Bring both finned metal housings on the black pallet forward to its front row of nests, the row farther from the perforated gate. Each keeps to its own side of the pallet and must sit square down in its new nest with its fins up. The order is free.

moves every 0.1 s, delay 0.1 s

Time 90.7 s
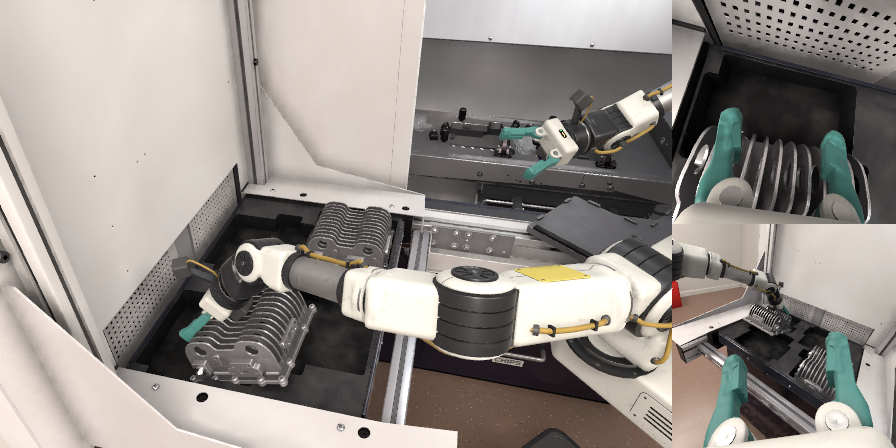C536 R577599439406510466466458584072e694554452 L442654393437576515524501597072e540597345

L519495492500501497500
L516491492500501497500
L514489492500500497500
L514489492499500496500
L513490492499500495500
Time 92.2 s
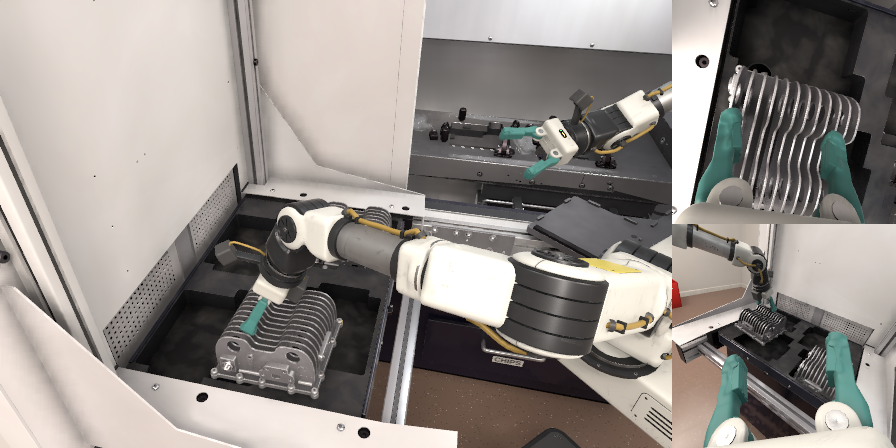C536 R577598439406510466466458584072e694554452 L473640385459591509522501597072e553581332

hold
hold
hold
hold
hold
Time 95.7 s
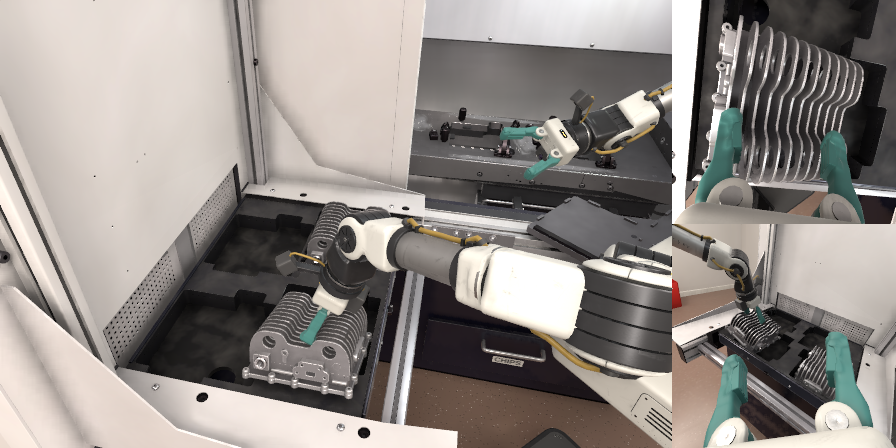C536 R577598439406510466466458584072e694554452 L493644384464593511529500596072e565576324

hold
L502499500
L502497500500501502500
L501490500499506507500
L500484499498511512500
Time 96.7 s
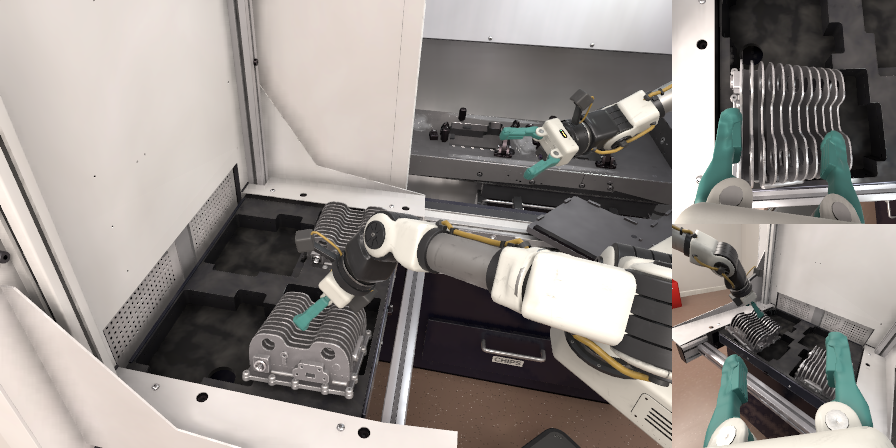C536 R577598439406510466466458584072e694554452 L492636383444581517547514587072e573574320

Le512468522
Le510464531
Le509465534
Le508470535
Le508475534
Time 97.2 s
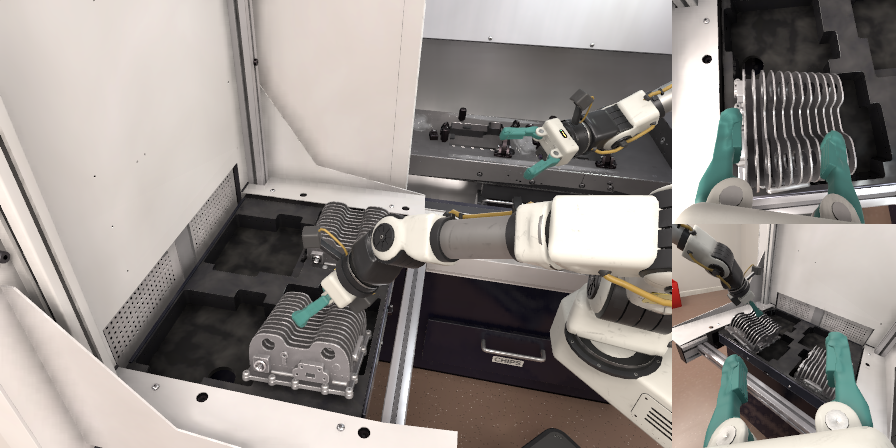C536 R577598439406510467466458584072e694554452 L492635383440578519549517585072e579560330

Le507479533
Le506484529
Le504487525
Le503490521
L501496499499503504460
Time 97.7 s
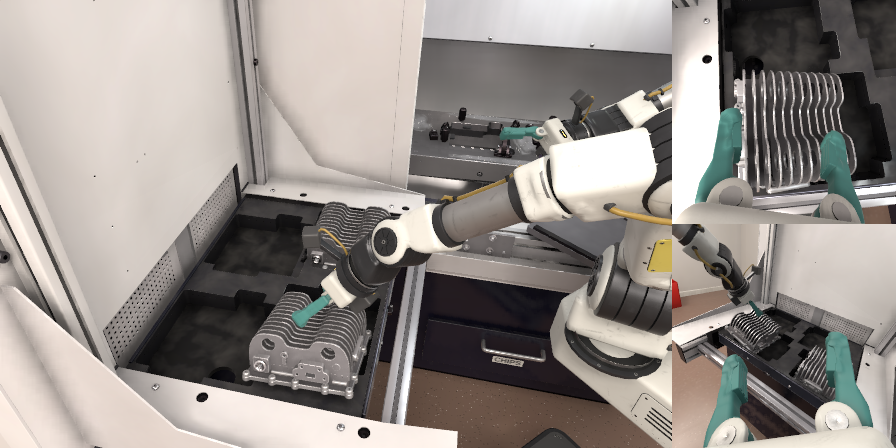C536 R577598439406510467466458584072e694554452 L492635383440578519549517585072e582550345

L500492497498507510460
L500490495497510514460
L501490495496511516460
L501489495496511517478
L500487494496511518500
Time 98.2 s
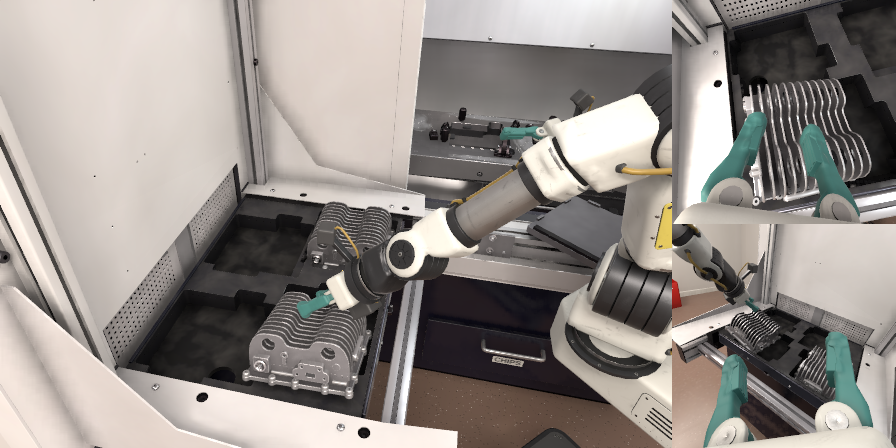C536 R577598439406510467466458584072e694554452 L492632381430567524556531577032e586545358

L500489491495511517500
L500491490494511516500
L500492490493511516500
L501493490493511516500
L501494491493512515500
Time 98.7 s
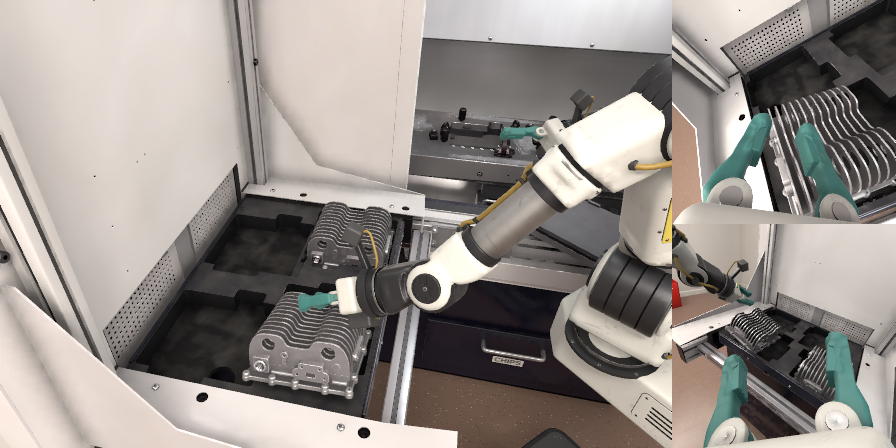C536 R577598439406510466466458584072e694554452 L492627377419548533557554562023e587544361

L501495490492512514500
L501497489491512513500
L502498489490513512500e494505483
L502499489489514511500
L501500489488514509500
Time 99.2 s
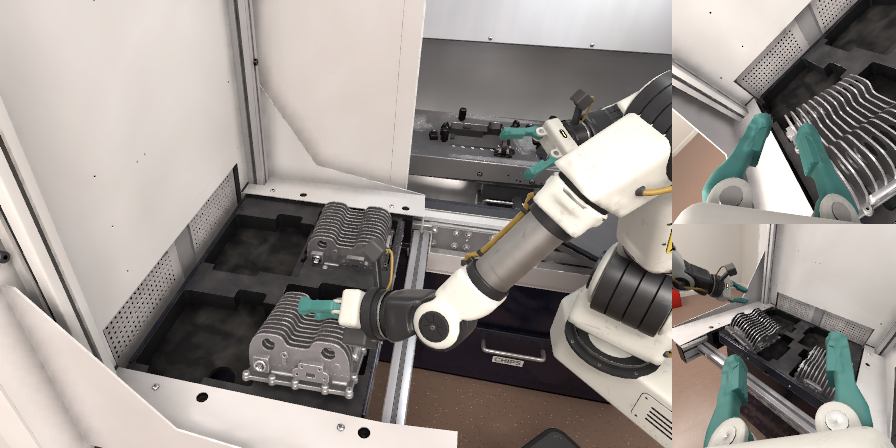C536 R577598439406510466466458584072e694554452 L492626373417537542554573542023e584546356

L501503489488515507500
L502505490488515505500
L503506491488515504500
L503508491488516502500
L503509492488517501500
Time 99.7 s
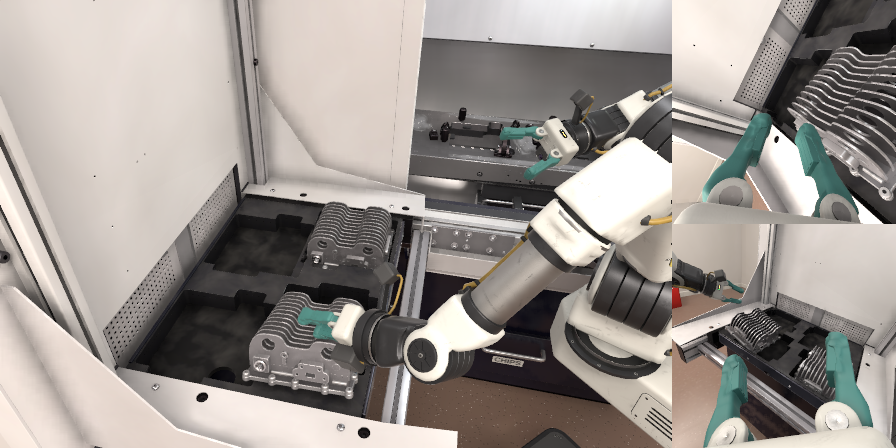C536 R577598439406510466466458584072e694554452 L492628367427538556552585509023e582549349

L503511494488517499500
L503512496489517499500e492508488
L504513497490517499500e491509488
L504514498490518500500e489510489
L504515501491518500500
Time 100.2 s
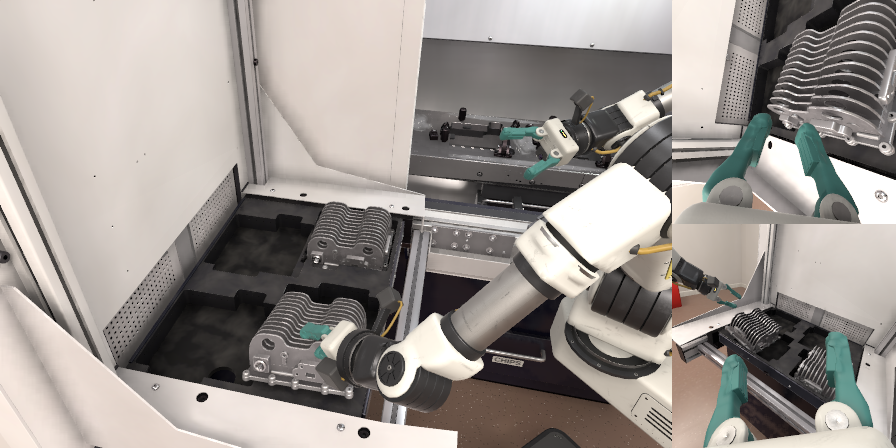C536 R577598439406510466466458584072e694554452 L494634365445550567550584478023e577553343

L503512502494515501500
L503506501497508501500
L502501500
hold
hold
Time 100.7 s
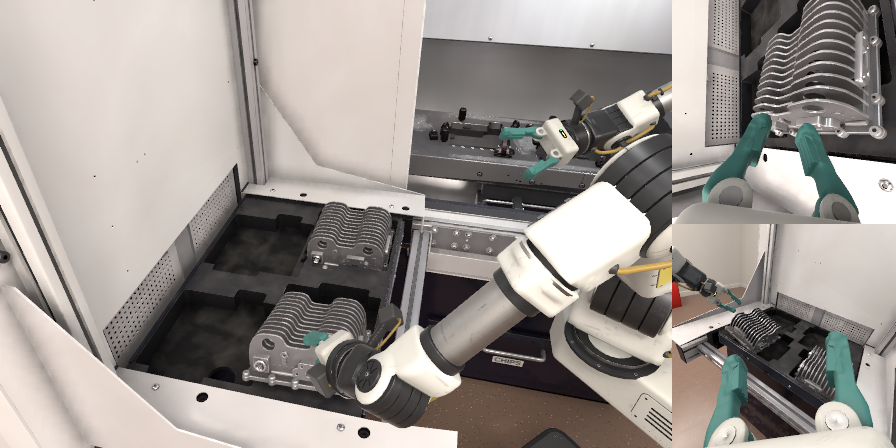C536 R577598439406510466466458584072e694554452 L494639365456555571545582464023e573556340

hold
hold
L500499501
hold
hold
L501499501
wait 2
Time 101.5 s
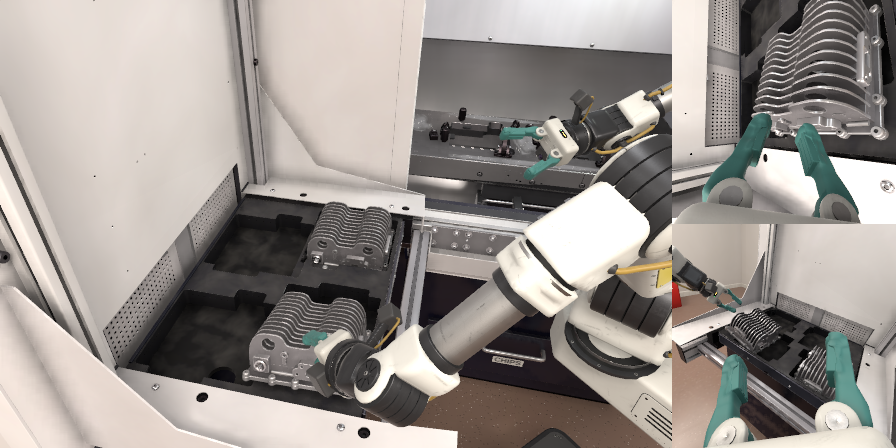C536 R577598439406510466466458584072e694554452 L494639365456555571545582464023e573556340

L503506506501499498500
L505512511
L505511512501499498500
L504506509
L504502507
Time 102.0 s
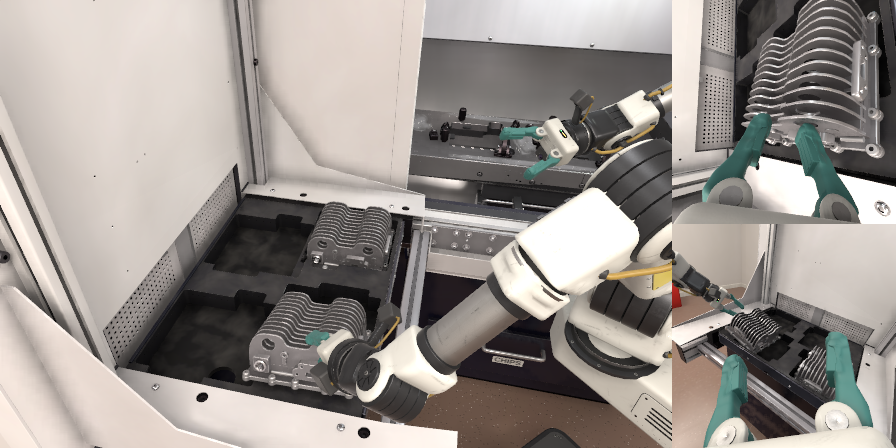C536 R577598439406510466466458584072e694554452 L495642369457555571547581466023e572557340

L503501506
L503500505
hold
L503500504501501500488
hold
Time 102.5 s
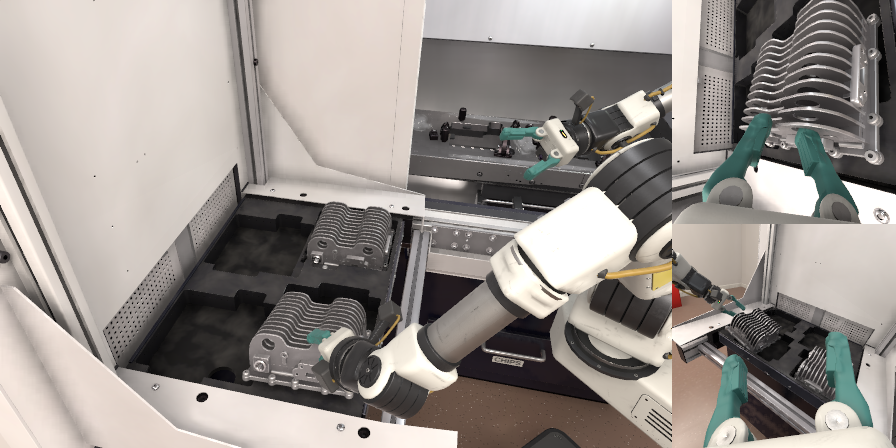C536 R577598438406510466466458584072e694554452 L495643370456556571547581465022e572557340

hold
hold
hold
hold
hold
hold
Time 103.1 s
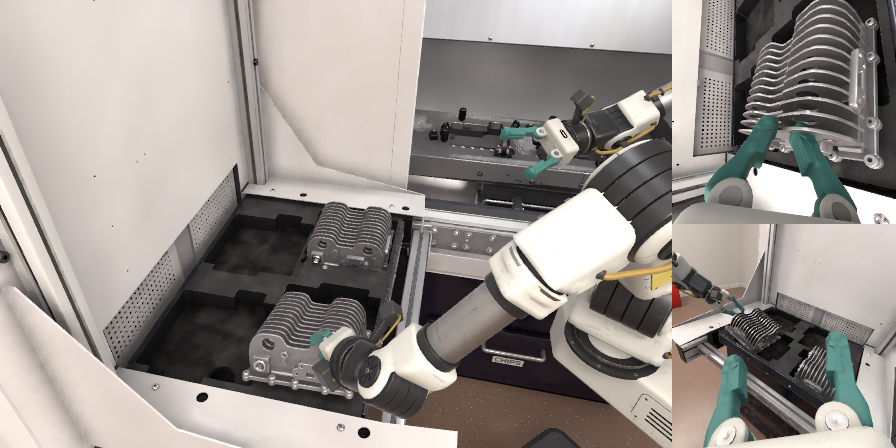C536 R577598439406510467466458584072e694554452 L496643371457555571547581466011e572557340

L502499501500500499494
L502499501500500499494
L502499501500500500494
hold
hold
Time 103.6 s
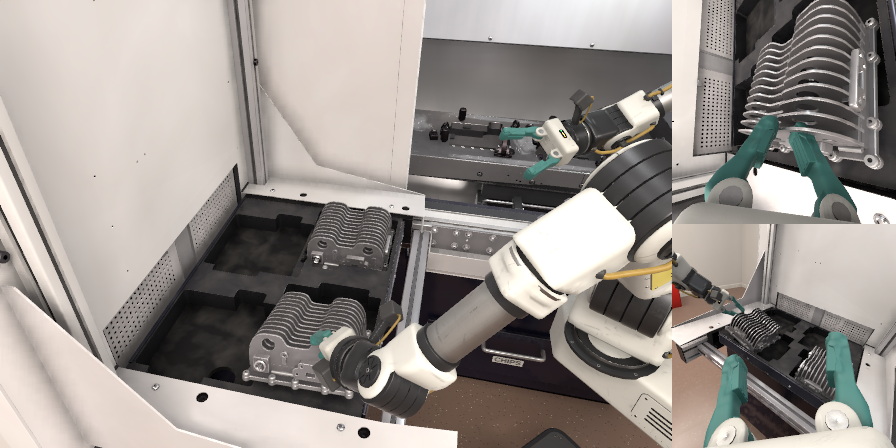C536 R577598439406510466466458584072e694554452 L496643371457555572547582466011e572557340

hold
L501496502498500498500
L500493502496500498500
L499489504494500498500
L499487505493501499500
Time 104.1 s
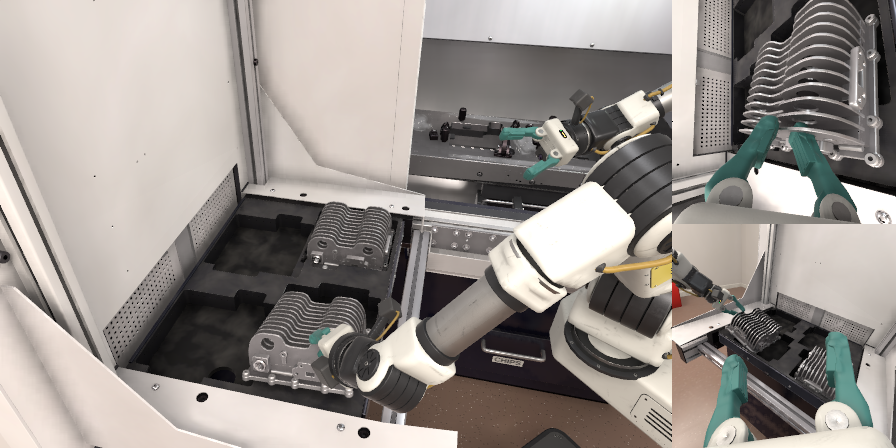C536 R577598439406510466466458584072e694554452 L495643371457557570547580464011e572556341

L500486506493502500500
L501488506494502500500
L501491505496501500500
L503493504
L505497507501499500500
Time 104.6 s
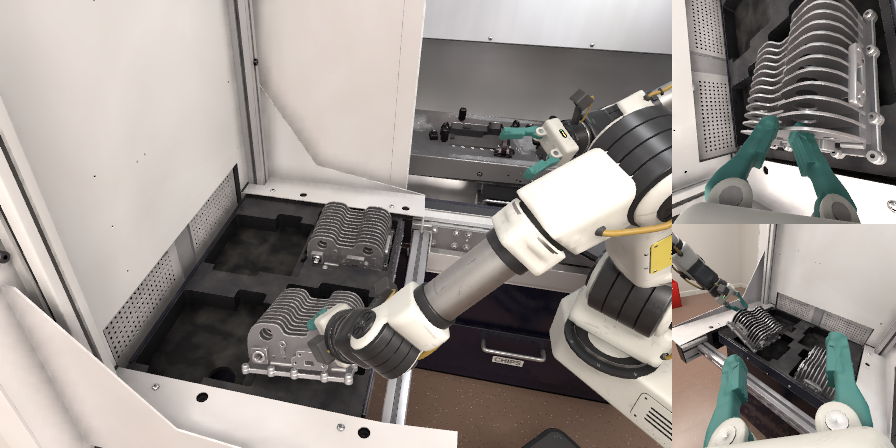C536 R577598439406510467466458584072e694554452 L495639374459565564547576455010e574552347

L506500509503498499500
L505500508503498499500
hold
hold
hold
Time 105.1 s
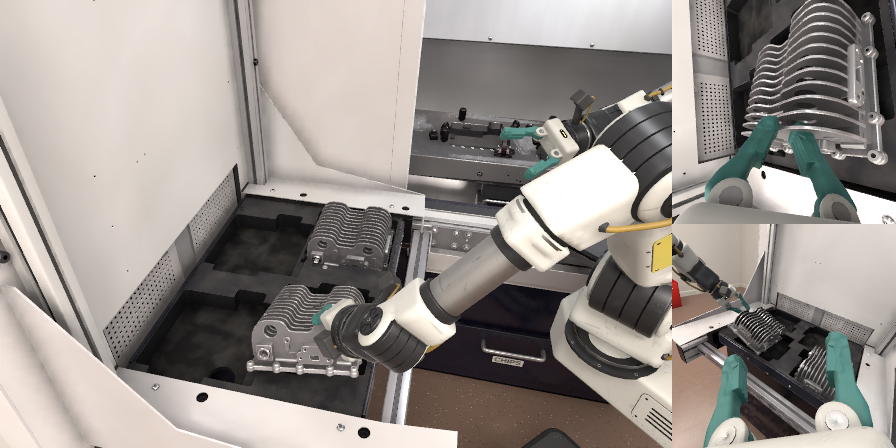C536 R577598439406510466466458584072e694554452 L496639376457563565549576457010e575552348

L502502509504500499500
L504504515506499498500
L503504515506499498500
hold
L502498502
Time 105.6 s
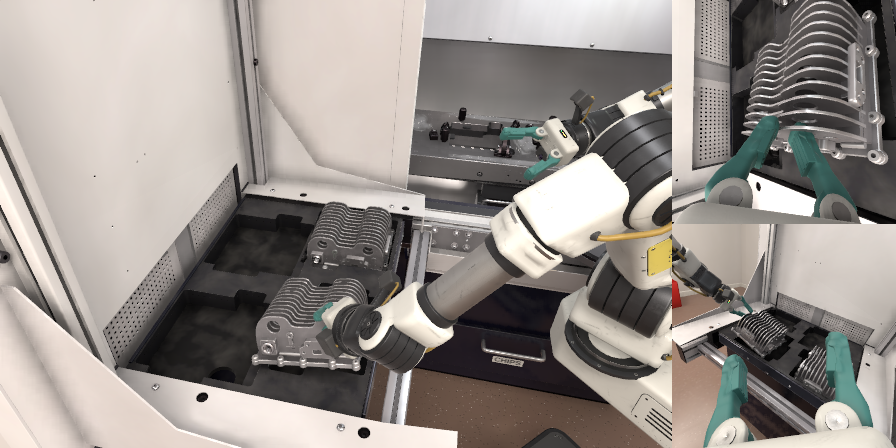C536 R577598439406510467466458584072e694554452 L497641380458560568550578463010e573553347

hold
hold
L503499507500502502500
L505501513500504504500
L508504516501503505500
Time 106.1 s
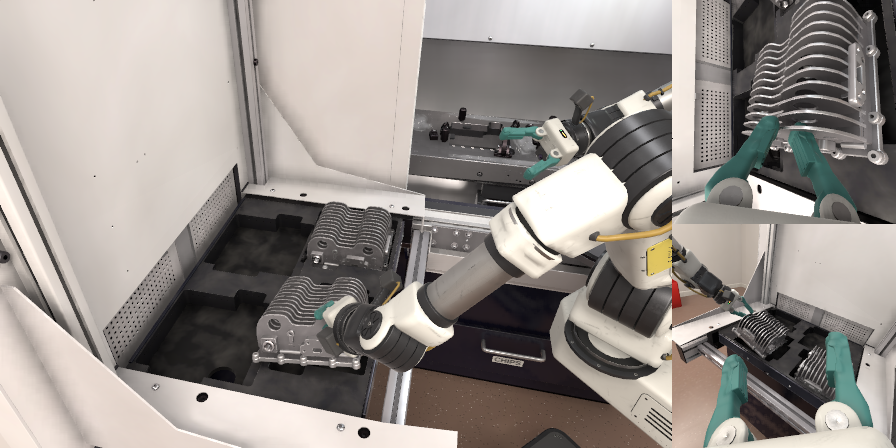C536 R577598439406510466466458584072e694554452 L497641381457559568549579462010e573553347

L509507513503501505500
L509509507505500504500
L507509501507500503500
L505510496508500502500
L504512495509500501500
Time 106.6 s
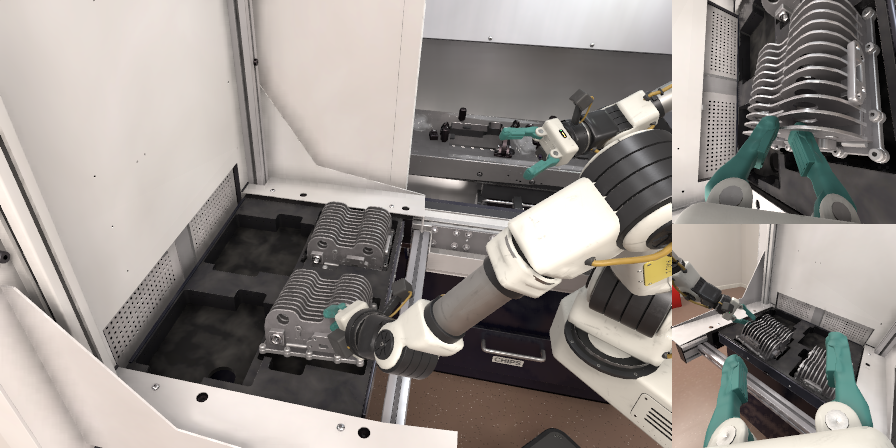C536 R577598439406510466466458584072e694554452 L500645385454550573541585467010e572556342

L503512495509500500500
L503512495509500499500e491521479
L502511496508500498500
L501509496508500498500
L501507498506500498500
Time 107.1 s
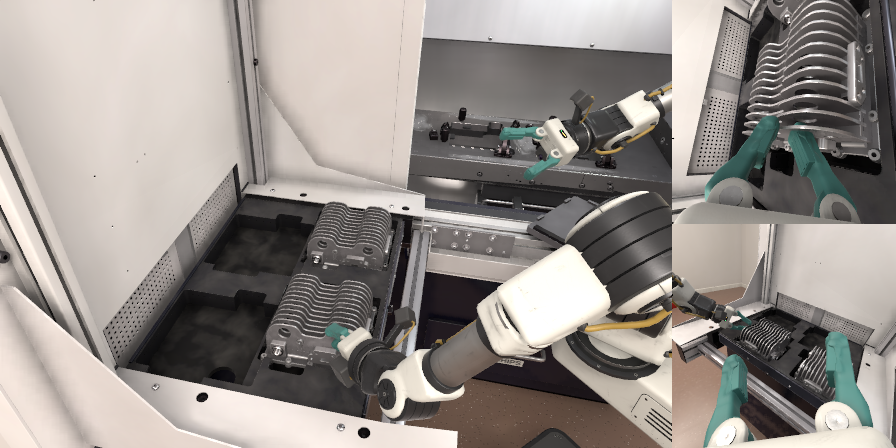C536 R577598439406510466466458584072e694554452 L501651383453539579540589479010e567565332

L502506498505500498500e497514488
L502504500503500499500e499512489
L502501500502500499500e501509490
L502500501
hold
